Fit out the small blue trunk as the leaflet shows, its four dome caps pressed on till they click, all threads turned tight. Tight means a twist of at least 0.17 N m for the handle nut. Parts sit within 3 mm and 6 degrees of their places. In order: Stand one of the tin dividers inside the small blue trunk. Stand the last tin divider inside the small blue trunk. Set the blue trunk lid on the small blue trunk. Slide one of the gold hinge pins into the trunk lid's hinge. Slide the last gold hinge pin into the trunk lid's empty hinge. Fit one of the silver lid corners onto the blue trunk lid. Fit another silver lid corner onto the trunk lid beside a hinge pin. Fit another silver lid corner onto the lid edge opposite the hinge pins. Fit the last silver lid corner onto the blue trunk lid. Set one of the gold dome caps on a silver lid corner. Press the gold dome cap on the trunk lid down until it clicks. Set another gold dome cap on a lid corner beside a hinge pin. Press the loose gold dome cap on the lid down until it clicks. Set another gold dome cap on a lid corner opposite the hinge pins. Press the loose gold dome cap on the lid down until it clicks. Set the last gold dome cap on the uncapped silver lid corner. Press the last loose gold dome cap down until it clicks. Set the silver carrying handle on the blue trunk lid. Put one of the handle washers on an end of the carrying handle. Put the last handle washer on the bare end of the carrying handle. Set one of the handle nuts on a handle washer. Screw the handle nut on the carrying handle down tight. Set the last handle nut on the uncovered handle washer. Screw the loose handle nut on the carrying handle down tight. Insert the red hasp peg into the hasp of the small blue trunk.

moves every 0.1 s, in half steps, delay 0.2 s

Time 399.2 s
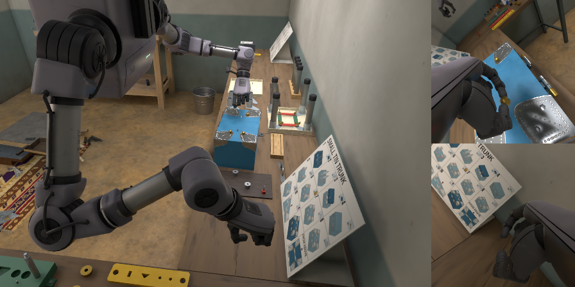C533 R518638365504600500598497522010t515528609i522564609m505544574r489540566l473537559e417619360 L525660577501600499519501598002t515467608i522444610m505456567r488459560l472461554e461589577

L498512498t501496499i500504498
Lt501497499i500503499m500500501l500501500
Lr500501501l500500501
Lr500501502l500500502
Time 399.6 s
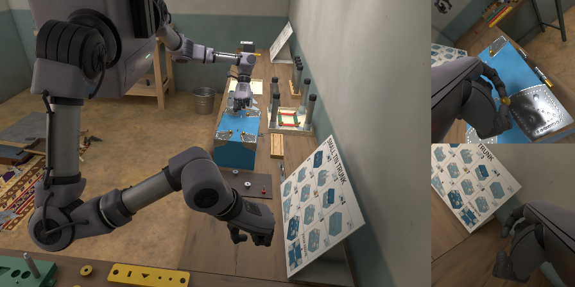C533 R518638365503600500598497522010t515528609i522564609m505544574r489540566l473537559e417619360 L524665578500600500519500598002t515467608i522444610m505455565r488458558l472461552e461592575

L498504498i500503498m500500501
L495510497
L493512495
L493512495
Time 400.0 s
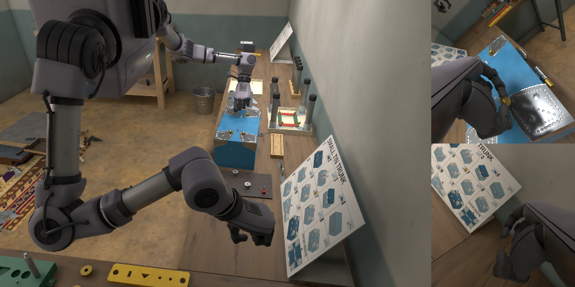C533 R518638365503600500598497522010t515528609i522564609m505544574r489540566l473537559e417619360 L524666577500600500519499598002t515467608i522444610m505456567r488459560l473461554e461592575

L496510499
L498508500
L500508500
L500508500
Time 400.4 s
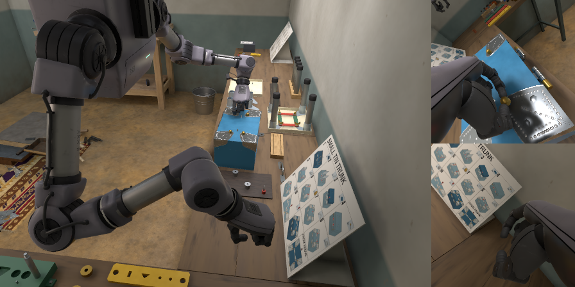C533 R518638365503600500598497522010t515528609i522564609m505544574r489540566l473537559e417619360 L523668576500600500519500598002t515467608i522444610m505456567r488459560l473461554e460593574

hold
hold
Lt501498499i500502499m500500501
Lt500499500i500501500m500500501
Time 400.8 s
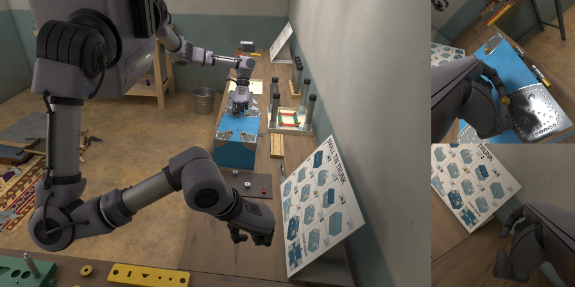C533 R518638365503600500598497522010t515528609i522564609m505544574r489540566l473537559e417619360 L523669577500600500519500598002t516467608i522444609m505456567r488459560l473461554e460594574

Lt500501500i500499500m500500499
Lm500500499
Lt500501500i500499500
Lt500501500i500499500
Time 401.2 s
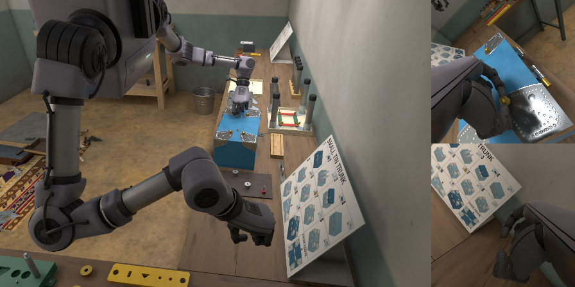C533 R518638365503600500598497522010t515528609i522564609m505544574r489540566l473537559e417619360 L523669577500600501519499598004t515468608i522443609m505456567r488459560l473461554e460594574

Lt500504500i500497500
Lt500505500i500496500
Lt500503500i500495500m500500502r500500502l500501502
Lt500499500m500501505r500501504l500501503
